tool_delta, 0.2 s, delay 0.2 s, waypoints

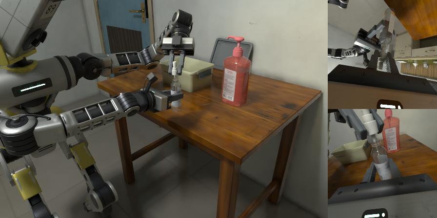R 24 366 786, 73 17 66, 67 -1 -74, 35. L 25 280 791, -17 70 -69, 97 0 -24, 22. Camera 482, -2 48 88, 100 5 0

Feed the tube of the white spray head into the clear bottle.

R500500500499499501465 L508502508500501499478
